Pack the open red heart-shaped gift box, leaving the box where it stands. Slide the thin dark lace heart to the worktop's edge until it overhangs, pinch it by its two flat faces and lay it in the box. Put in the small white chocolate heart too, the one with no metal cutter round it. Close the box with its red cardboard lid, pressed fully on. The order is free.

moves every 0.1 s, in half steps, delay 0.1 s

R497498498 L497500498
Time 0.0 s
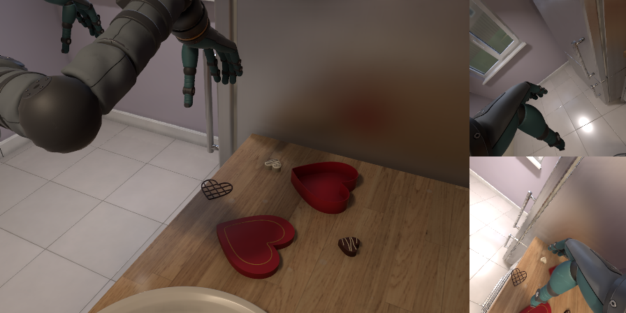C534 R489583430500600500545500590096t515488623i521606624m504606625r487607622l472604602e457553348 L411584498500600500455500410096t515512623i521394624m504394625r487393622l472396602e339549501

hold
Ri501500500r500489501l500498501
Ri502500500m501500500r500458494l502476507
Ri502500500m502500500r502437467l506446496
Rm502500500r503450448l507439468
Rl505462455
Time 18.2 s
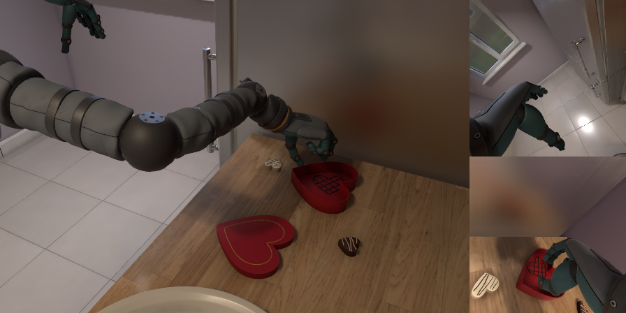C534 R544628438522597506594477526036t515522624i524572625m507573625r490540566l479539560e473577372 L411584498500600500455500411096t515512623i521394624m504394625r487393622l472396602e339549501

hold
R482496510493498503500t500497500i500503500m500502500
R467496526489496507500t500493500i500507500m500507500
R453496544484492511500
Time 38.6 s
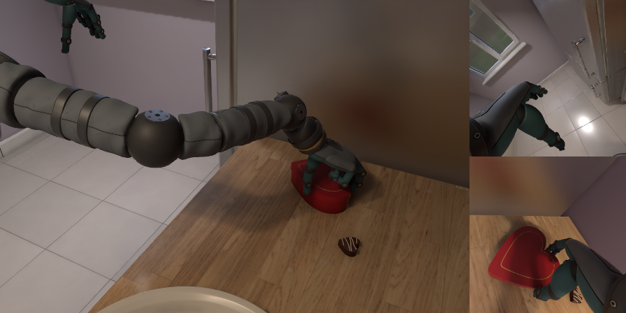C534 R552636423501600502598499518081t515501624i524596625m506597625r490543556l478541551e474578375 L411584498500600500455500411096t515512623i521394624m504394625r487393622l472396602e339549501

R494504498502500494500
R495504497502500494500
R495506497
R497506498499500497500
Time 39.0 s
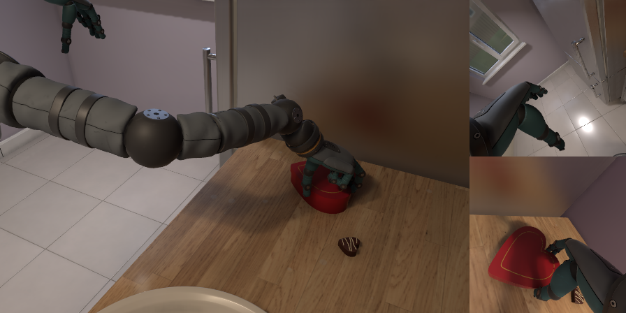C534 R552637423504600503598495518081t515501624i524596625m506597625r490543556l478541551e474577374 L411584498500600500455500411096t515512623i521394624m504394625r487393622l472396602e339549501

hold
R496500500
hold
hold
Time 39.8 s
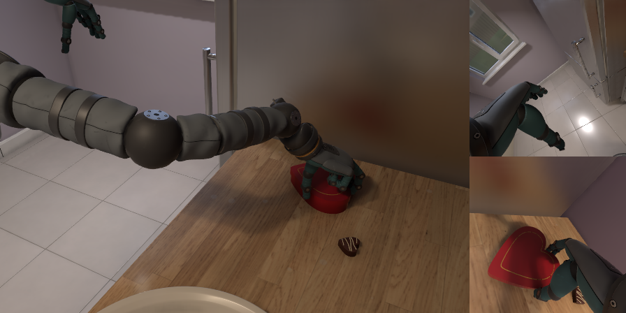C534 R552638423505600503598494518082t514500624i524597625m506598625r490543556l478541551e474577374 L411584498500600500455500411096t515512623i521394624m504394625r487393622l472396602e339549501

Rt500499500i500502500m500502500
Rt500499500i500502500m500503500
Rt500494500i500503500m500505500r500499501l500499501
Rt501492500i500505500m500505500r500499502
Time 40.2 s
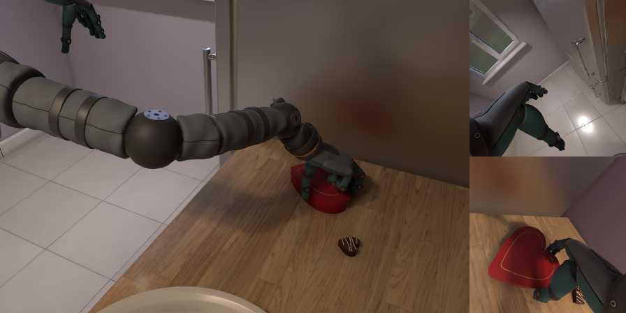C534 R552638423505600503598494518087t514498624i524600625m506601625r490543556l478541551e474577374 L411584498500600500455500411096t515512623i521394624m504394625r487393622l472396602e339549501

Ri499503500m500502500r500500505l501498505
Rr500499504l501499504
Rm500499500r500499507l501498504
Rl500500504
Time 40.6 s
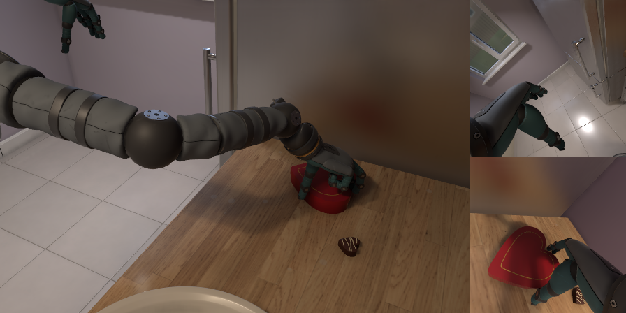C534 R552638423505600503598494518096t515490624i523603625m506604625r490541561l478539555e474577374 L411584498500600500455500411096t515512623i521394624m504394625r487393622l472396602e339549501

R495496497r500499504
R495480497t500501500r500500502l500500502
R496466502t500504501i500496500m500497500l501500501
R496468526499500502500t500507500i500494500m500495500
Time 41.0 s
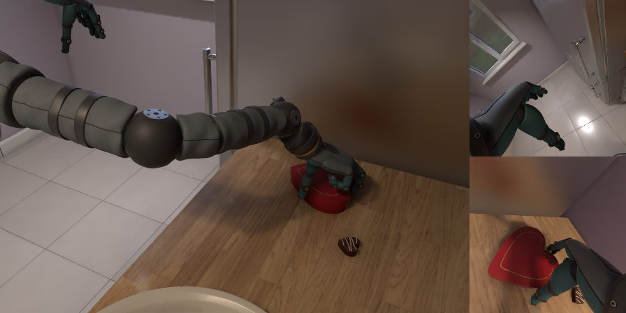C534 R552637423505600503598494518096t515490624i523603625m506603625r490540565l478539559e474576373 L411584498500600500455500411096t515512623i521394624m504394625r487393622l472396602e339549501

R495480549496500507500t500506500i500495500m500495500
R496496554496500507500t500505500i500495500m500495500
R496508547497500505500i500498500m500498500
R495514523498500503500t500507501i500495500m500496500r500500499l500500499
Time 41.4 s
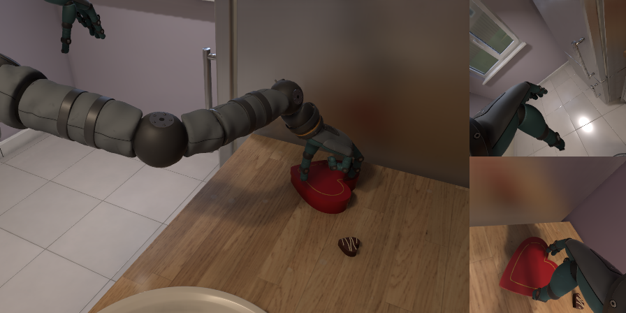C534 R552632431501600501598498518084t515498624i523596625m506598625r490541566l479539559e475582382 L411584498500600500455500411096t515512623i521394624m504394625r487393622l472396602e339549501

R495514504t500502500i500499500m500499500r500499500l500500501
R495514497t500499500m500498500l500500501
R495516497r500500501
hold
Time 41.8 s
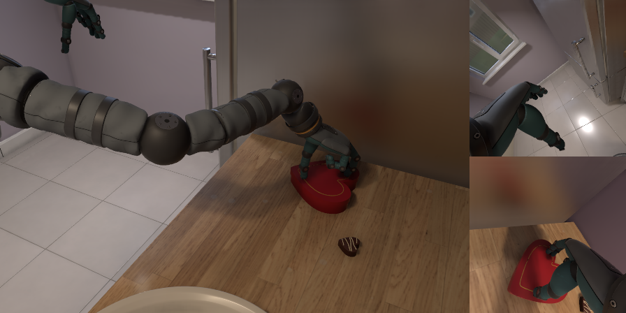C534 R552635435500600500598500518078t515501625i523594625m506595625r490540566l479539560e475584386 L411584498500600500455500411096t515512623i521394624m504394625r487393622l472396602e339549501

Rm500499501
Rt499497499
Rm500499501
hold
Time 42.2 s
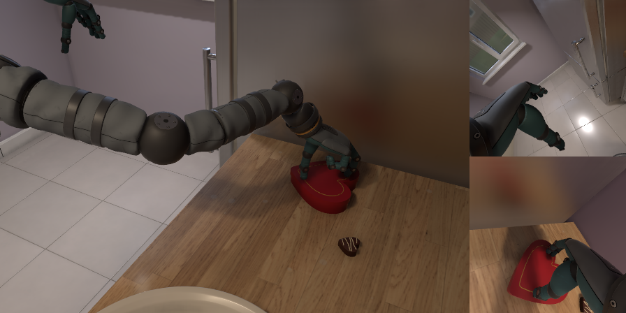C534 R552635435501600500598499518079t515500625i523594625m506594625r490540566l479539560e475585387 L411584498500600500455500411096t515512623i521394624m504394625r487393622l472396602e339549501

R493508496
R492502497
R492494497
R493484496t500501500m500499501
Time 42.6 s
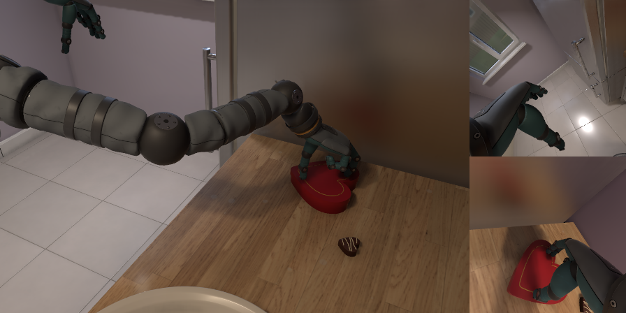C534 R552635435501600500598499518081t515498624i523594625m506595625r490540566l479539560e475585386 L411584498499600500455500411096t515512623i521394624m504394625r487393622l472396602e339549501

R493462496
R486440496e504476490
R461428490m500501499e500460462
R438426482t500499500i500502500m500502499
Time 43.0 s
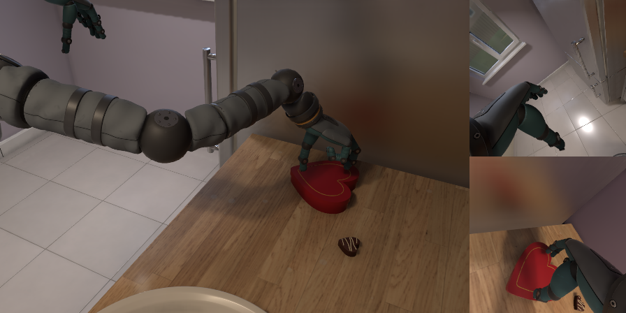C534 R551628434500600500598500518080t515499624i523594625m506594626r490540566l479539560e476581384 L411584498500600500455500411096t515512623i521394624m504394625r487393622l472396602e339549501

R427428477t500493500i500508500m500508499
R424432478t500489499i500509500m500512500
R438446482
R455464488i500504499
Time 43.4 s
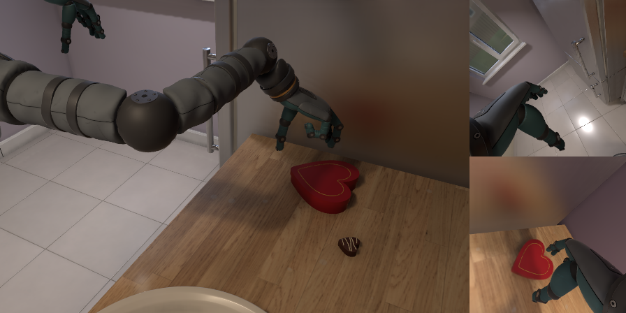C534 R537612430501600500598499518094t515492624i523602625m506601625r490540566l479539560e473566370 L411584497500600500455500411096t515512623i521394624m504394625r487393622l472396602e339549501

R475482494
hold
hold
hold
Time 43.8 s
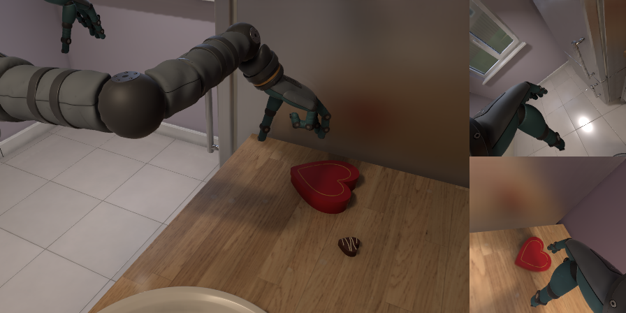C534 R531607429500600500598500518096t515488623i523605624m506606625r490540566l479539560e471560366 L411584498500600500455500411096t515512623i521394624m504394625r487393622l472396602e339549501

hold
hold
hold
R497500498
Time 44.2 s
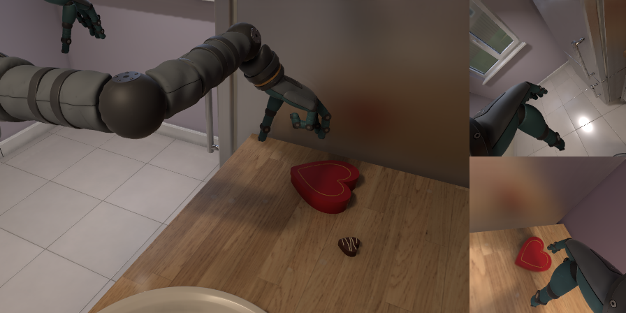C534 R531607429500600500598500518096t515488623i523606624m506606625r490540566l479539560e471560366 L411584498500600500455500411096t515512623i521394624m504394625r487393622l472396602e339549501

hold
hold
hold
hold
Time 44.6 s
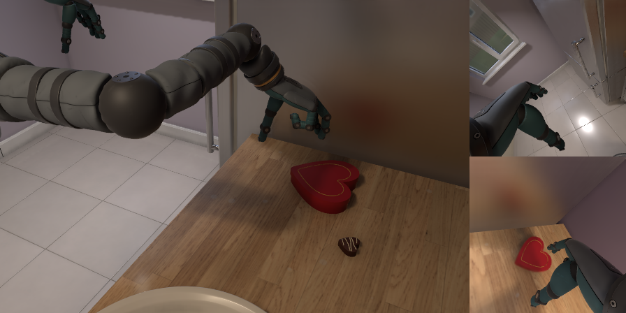C534 R531607429500600500598500518096t515488623i523606624m506606625r490540566l479539560e471560366 L411584498500600500455500411096t515512623i521394624m504394625r487393622l472396602e339549501

hold
hold
hold
hold
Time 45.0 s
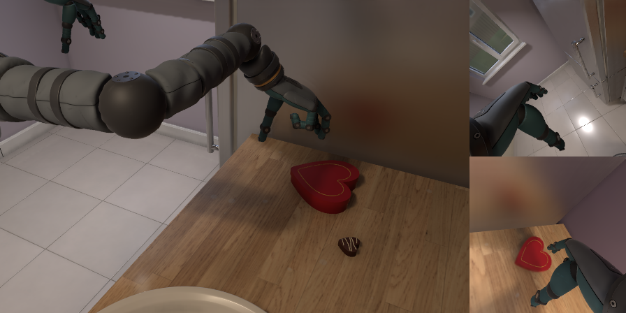C534 R531607429500600500598500518096t515488623i523606624m506606625r490540566l479539560e471560366 L411584498500600500455500411096t515512623i521394624m504394625r487393622l472396602e339549501

hold
hold
hold
hold
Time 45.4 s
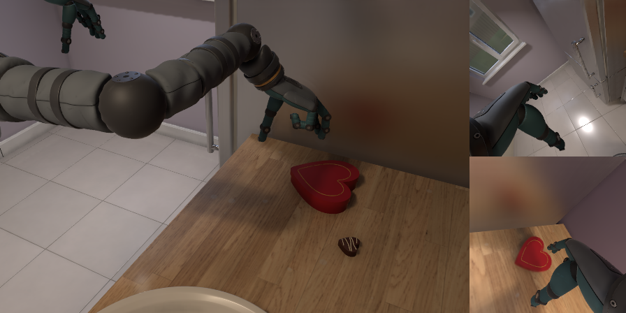C534 R531607429500600500598500518096t515488623i523606624m506606625r490540566l479539560e471560366 L411584498500600500455500411096t515512623i521394624m504394625r487393622l472396602e339549501

hold
hold
hold
hold
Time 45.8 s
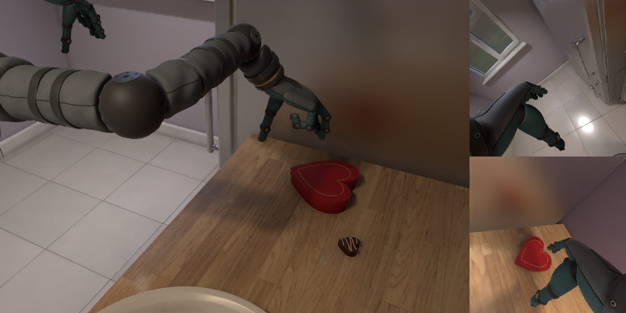C534 R531607429500600500598500518096t515488623i523606624m506606625r490540566l479539560e471560366 L411584498500600500455500411096t515512623i521394624m504394625r487393622l472396602e339549501

hold
hold
hold
hold
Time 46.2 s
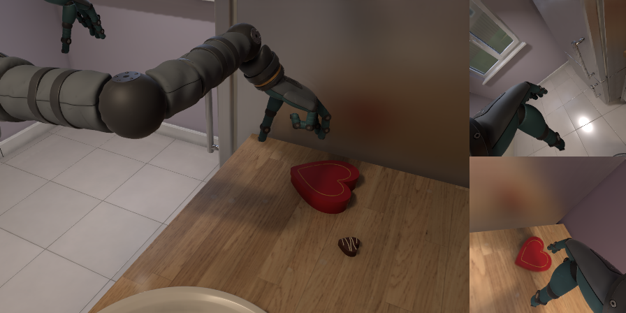C534 R531607429500600500598500518096t515488623i523606624m506606625r490540566l479539560e471560366 L411584498500600500455500411096t515512623i521394624m504394625r487393622l472396602e339549501

hold
hold
hold
hold
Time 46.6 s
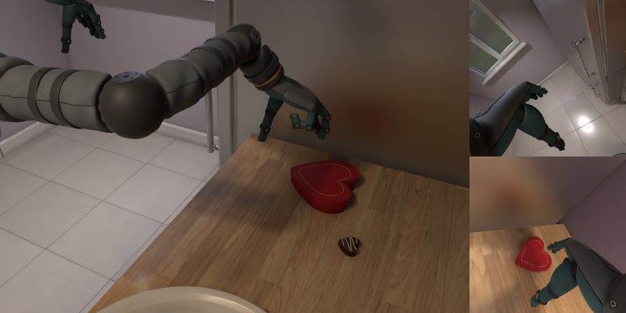C534 R531607429500600500598500518096t515488623i523606624m506606625r490540566l479539560e471560366 L411584498500600500455500411096t515512623i521394624m504394625r487393622l472396602e339549501

done
